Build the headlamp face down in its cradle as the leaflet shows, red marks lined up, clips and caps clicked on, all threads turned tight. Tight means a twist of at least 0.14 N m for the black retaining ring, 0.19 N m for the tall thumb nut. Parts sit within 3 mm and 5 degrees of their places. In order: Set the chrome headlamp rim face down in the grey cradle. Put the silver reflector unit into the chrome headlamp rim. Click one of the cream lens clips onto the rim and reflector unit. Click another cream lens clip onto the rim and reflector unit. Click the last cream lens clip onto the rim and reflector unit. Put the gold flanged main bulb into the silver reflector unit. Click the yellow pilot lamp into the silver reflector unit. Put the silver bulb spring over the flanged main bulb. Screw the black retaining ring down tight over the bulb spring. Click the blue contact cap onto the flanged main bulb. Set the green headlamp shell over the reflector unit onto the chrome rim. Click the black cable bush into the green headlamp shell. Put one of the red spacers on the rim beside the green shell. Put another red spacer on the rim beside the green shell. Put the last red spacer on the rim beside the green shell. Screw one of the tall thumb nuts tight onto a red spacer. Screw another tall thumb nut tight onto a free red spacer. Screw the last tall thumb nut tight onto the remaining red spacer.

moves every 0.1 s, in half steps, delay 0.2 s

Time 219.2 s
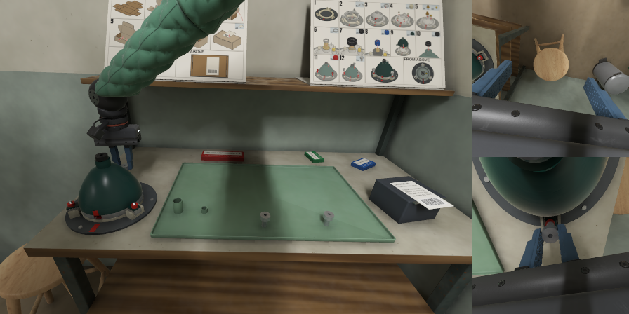C527 R419588398500600500400500494023e510466339 L336533333500600500400500501110e259480233

R501494496500614500500e480510498
R501496496500616500500
R503496499500616500500e480510498
R503496499500610500500
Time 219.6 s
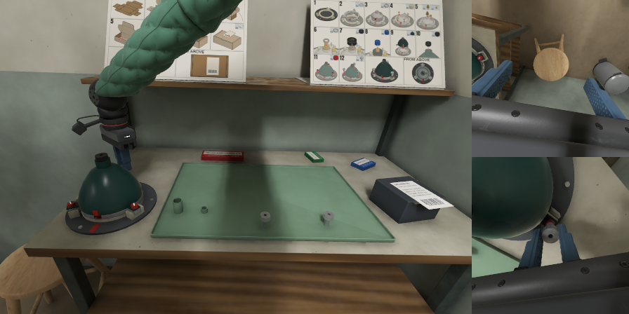C527 R419588398500600499428500569024e510465339 L336533333500600500400500501110e259479233

R503496499500570500500
R503496499500528500500
hold
hold
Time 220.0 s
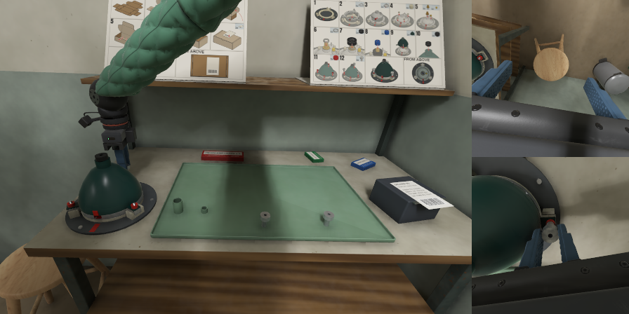C527 R419588398500600499482500598024e510465339 L336533333500600500400500501110e259479233

R501496498500544500500e477508499
R501496498500580500500
R501496498500562500500
R503496497500524500500
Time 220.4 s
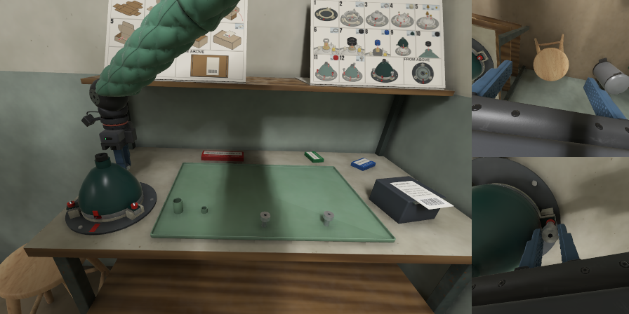C527 R419588398500600499502501600024e510464339 L336533333500600500400500501110e259479233

hold
hold
R503496497501502498510
R503496497501502498507
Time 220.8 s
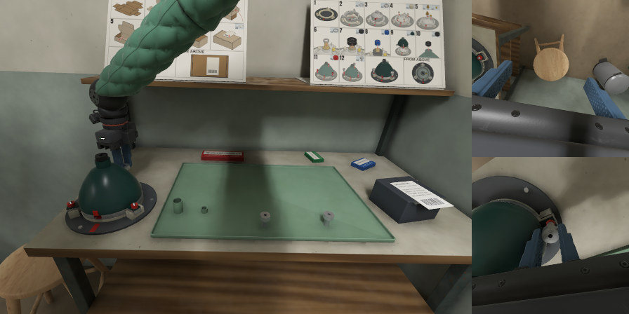C527 R419588398499600499520501598024e510464339 L336533333500600500400500501110e259479233

hold
hold
hold
hold
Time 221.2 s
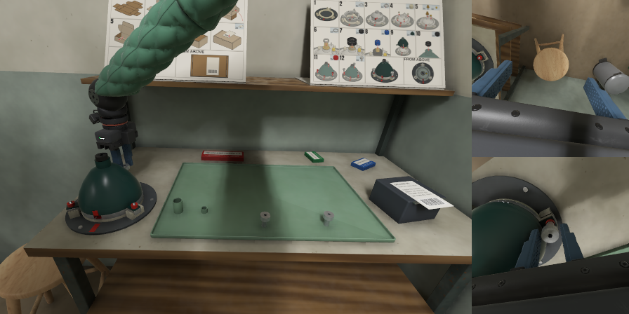C527 R419588398500600500521500598031e510464339 L336533333500600500400500501110e259479233

R503480497
R508462496501498503500
R533446490501488503500e528470505
R563442480500478500500
R598458475500468500500
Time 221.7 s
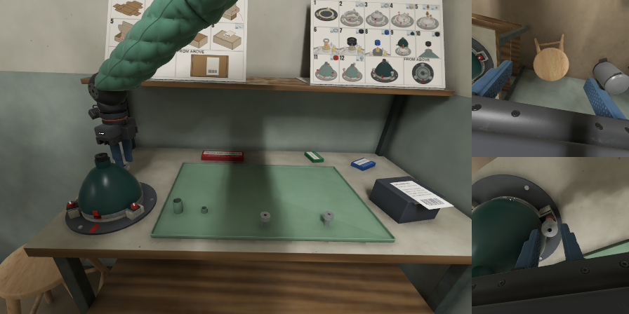C527 R420583397499600500520500598031e512462340 L336533333500600500400500501110e259479233

R620486465500458500506e594486488
R630504462500454500500e596490483
R627502463500454500500e591492479
R627504463498456499500e590494474
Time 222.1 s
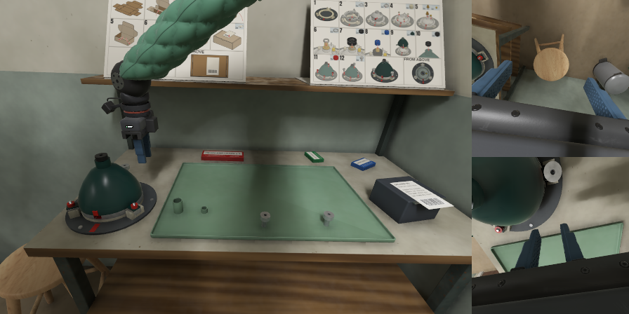C527 R441577392499600501494499600037e531453339 L336533333500600500400500501110e259479233

R625502464498456499500e584494473
R627504463500454500500e591496464
R625502463500454500500e591500460
R628504461500456500500e599522448
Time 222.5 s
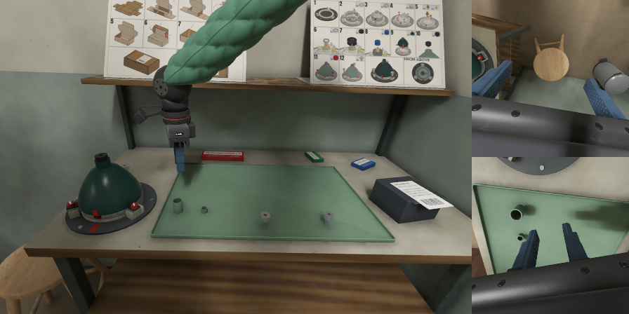C527 R467578385499600500461500592037e553448333 L336533333500600500400500501110e259479233

R630506462500456500500
R632504463500454500500
R625502464500454500500
R625502464501456498500e582516434
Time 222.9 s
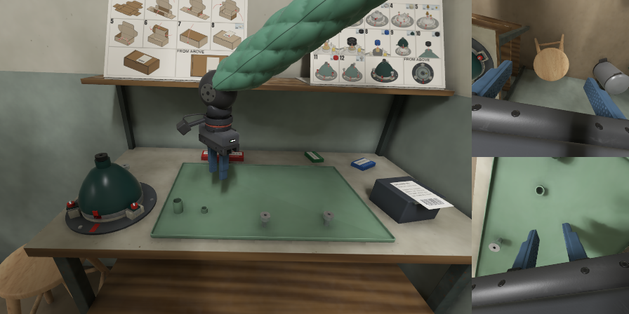C527 R494580378499600500434499575037e577448321 L336533333500600500400500501110e259479233

R625502463501456498500
R627506463500456500500
R627504463500454500500
R630504462500454500500e566510425
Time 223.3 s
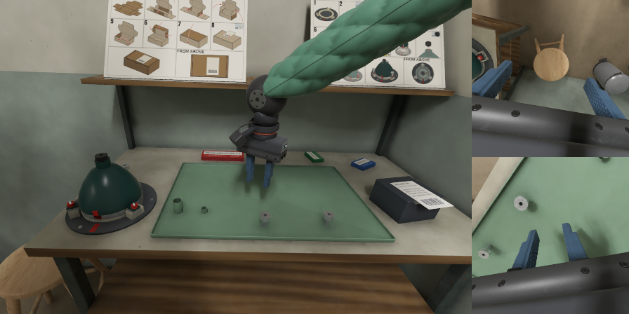C527 R520580371499600501413499549037e596449307 L336533333500600500400500501110e259479233

R627504463500454500500e559512427
R625508464500456500500e548506436
R618516466500458500500e539500445
R584532474501470498500
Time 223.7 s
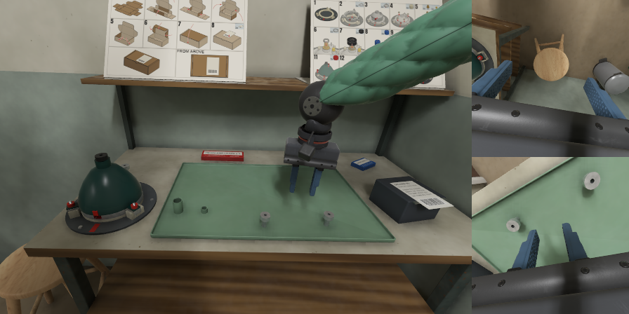C527 R547582364499600500402499518037e612449289 L336533333500600500400500501110e259479233

R538544487501484498500
R512530495
R503510499
hold
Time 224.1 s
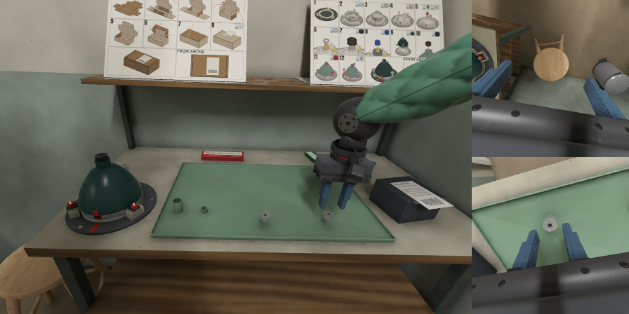C527 R562589360499600500400499499037e618450281 L336533333500600500400500501110e259479233

hold
hold
hold
R498498499
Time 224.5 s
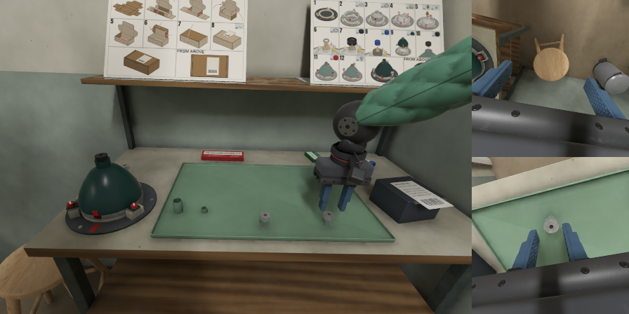C527 R562590360500600500400500499037e618451281 L336533333500600500400500501110e259479233

R496498499
hold
hold
R501498498
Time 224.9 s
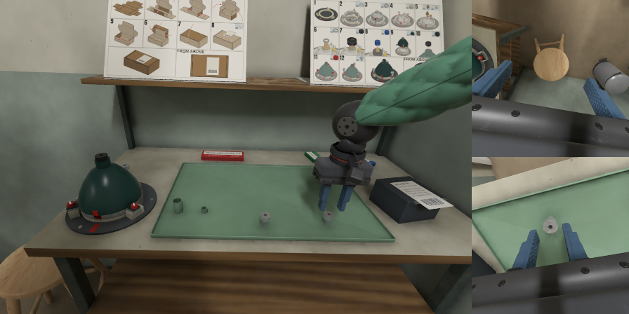C527 R562590360500600500400500500037e617451281 L336533333500600500400500501110e259479233

hold
R501504498
R501516498
R501528498498500499500
R501530498
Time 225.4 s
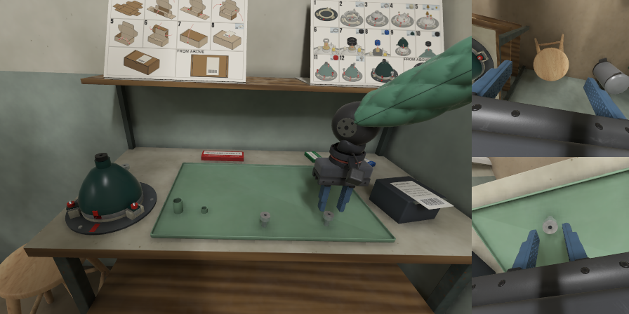C527 R562591360500600500400500499037e617451282 L336533333500600500400500501110e259479233

R499522496
R501508496
hold
R501496498502500501463
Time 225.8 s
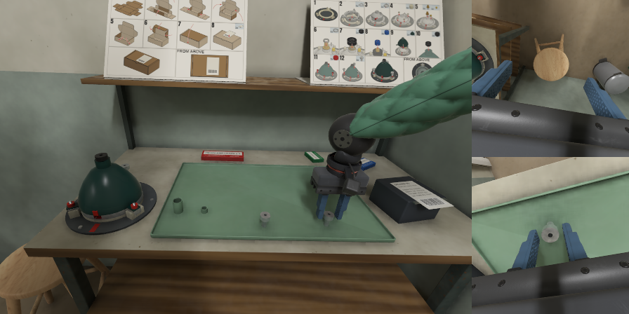C527 R562597360500600499400500500037e615455283 L336533334500600500400500501110e259479233

hold
R499498497500500500500
hold
hold
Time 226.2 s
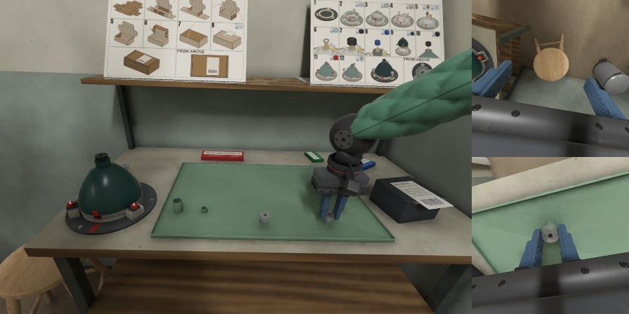C527 R562596360500600500400500500023e616455283 L336533333500600500400500501110e259479233

R501498498
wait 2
R494472498502494501500e498484508
R484446499502484501500
R449438501501454498500
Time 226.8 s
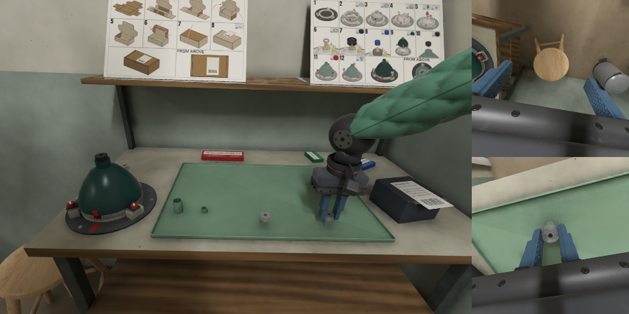C527 R562596360500600500400500499023e615455283 L336533333500600500400500501110e259479233

R416448500501422498500e480498529
R394466502500404500500e467512544
R387482504500398500500
R384490503500396500500
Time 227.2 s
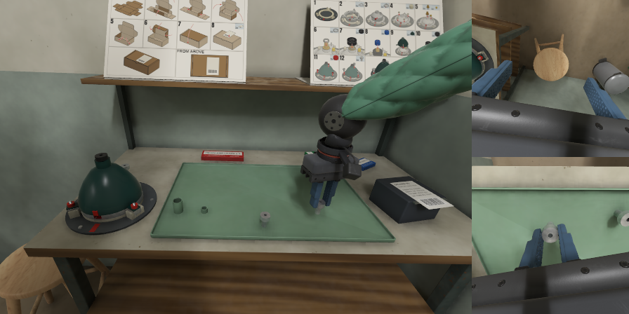C527 R552586360500600501405500468023e615450285 L336533333500600500400500501110e259479233

R383490504500394500500e435500578
R390490502500396500500e431494579
R388490502500396500500e427494577
R386490501500394500500e421500575
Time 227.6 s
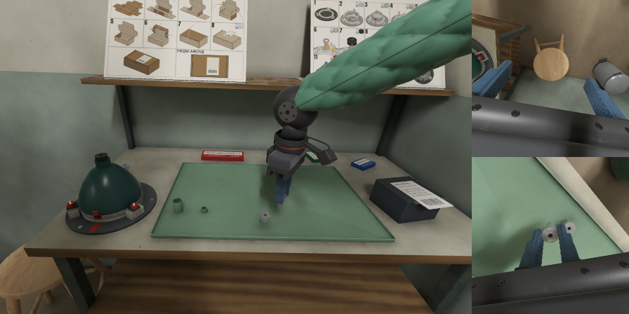C527 R528583361500600500453500412023e606451297 L336533334500600500400500501110e259479233

R388490502500396500500e415498576
R388490502500396500500e415504569
R388490502500396500500e427528552
R390490502500396500500e423526551
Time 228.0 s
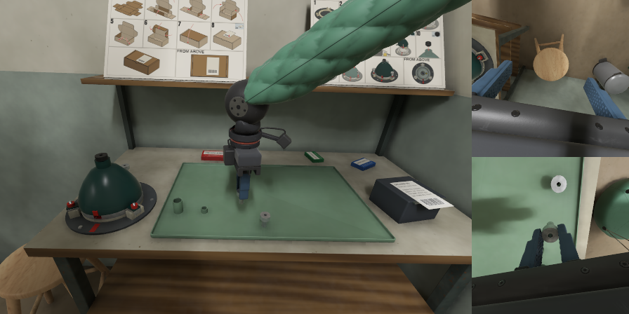C527 R504582361500600500527500404023e591449311 L336533333500600500400500501110e259479233

R392492501501398503500e413508556
R387488504501394503500
R388488502500394500500
R388490502500396500500e393500552
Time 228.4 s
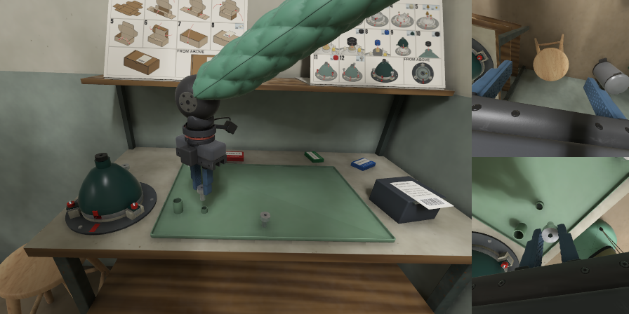C527 R480580362500600500586500449023e575451322 L336533333500600500400500501110e259479233

R388490502502396501500e390496549
R390490502502398501500e392496543
R399494501500402500500e399504535
R426508501500428500500
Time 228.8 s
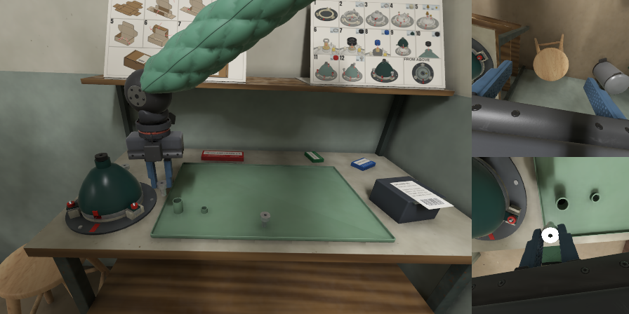C527 R456579363500600500597500523023e554449333 L336533333500600500400500501110e259479233

R460524500502460501500
R486522498501482503500
hold
R503498497500500500500
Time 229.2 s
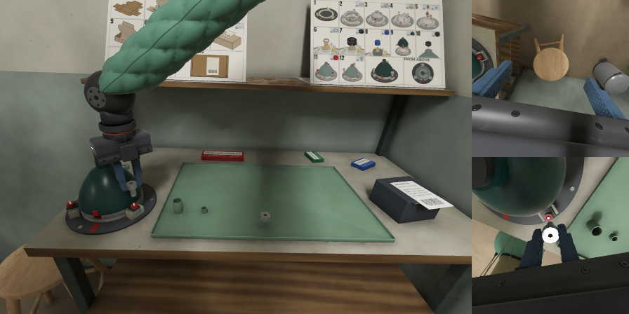C527 R439581363500600500572500569023e538450337 L336533333500600500400500501110e259479233

hold
R501500498
R501508498
R503518497
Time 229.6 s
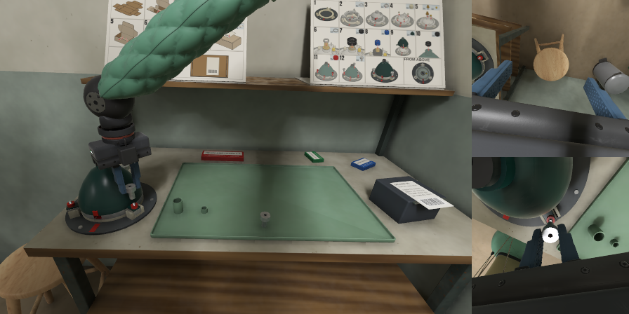C527 R439582363500600500570500571023e538451338 L336533333500600500400500501110e259479233

R503522497
R503518499500500500500
R503508499
hold
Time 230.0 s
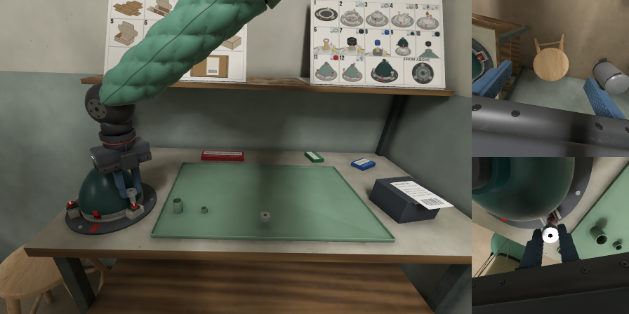C527 R439586363500600500570500571023e537454337 L336533333500600500400500501110e259479233

hold
hold
R503504497500546500500e507546490
R503504497500592500500
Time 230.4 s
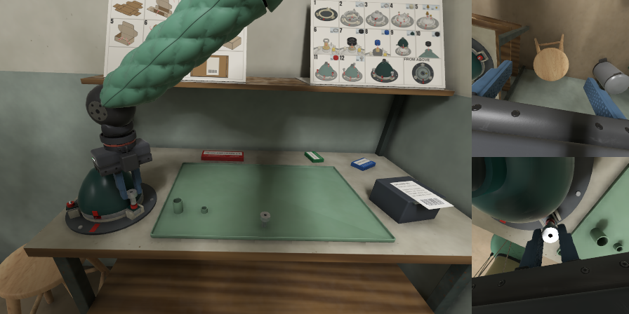C527 R439586363500600500571500571023e537455337 L336533333500600500400500501110e259479233

R504504495500614500500
R504504495500616500500
R503504497500616500500
R503504497500618500500e504542489
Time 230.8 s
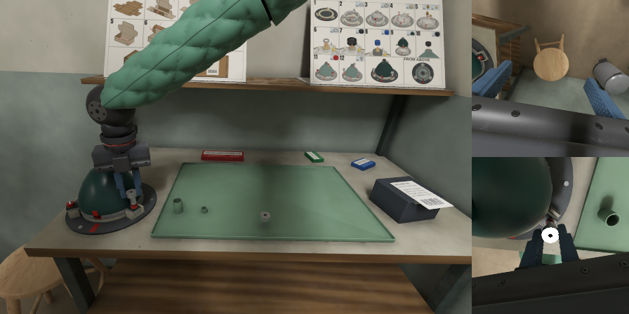C527 R439586363500600500597500526023e541461335 L336533333500600500400500501110e259479233

R503504497500616500500
R501504496500618500500e501536490
R501504496500618500500
R501504496500618500500
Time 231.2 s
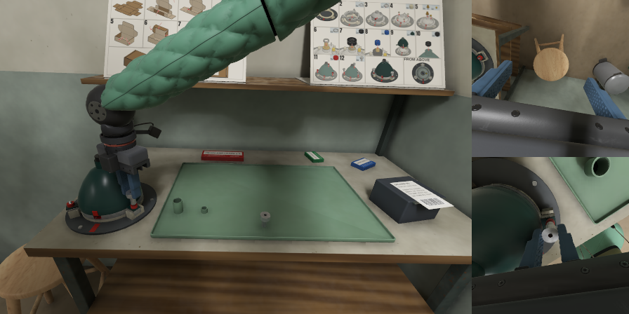C527 R439587363500600500585500447023e544468332 L336533333500600500400500501110e259479233

R503504497500616500500e502542486
R503504497500618500500
R501504496500616500500e499542485
R501504496502618501500
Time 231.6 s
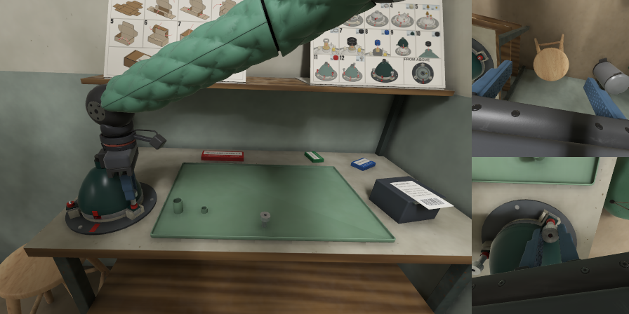C527 R439587363501600500516500401023e547474330 L336533333500600500400500501110e259480233

R501504496502618501500e499542483
R501504496500616500500
R503504497500616500500e497544482
R503504497502618501500
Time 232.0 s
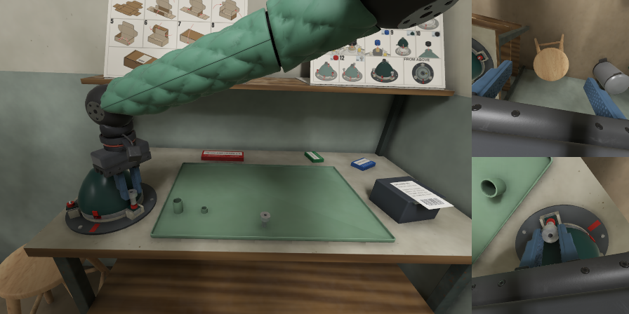C527 R439587363501600500437501422023e549482326 L336533333500600500400500501110e259479233

R503504497502616501500e498546480
R503504497502616501500
R501504496500618500500e492546479
R501504496500616500500
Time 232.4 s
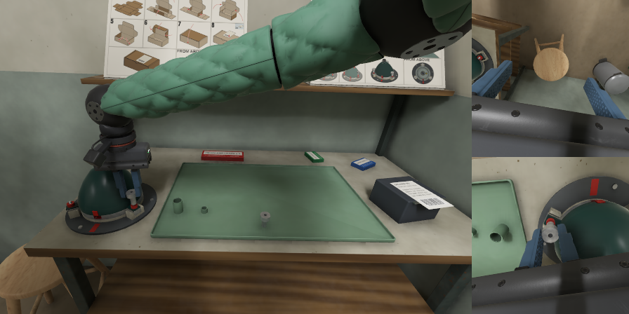C527 R439587363501600500400501494023e551490322 L336533333500600500400500501110e259479233

R501504496500614500500e491546476
R501504496502616501500
R503504497502618501500e489548475
R503504497500608500510
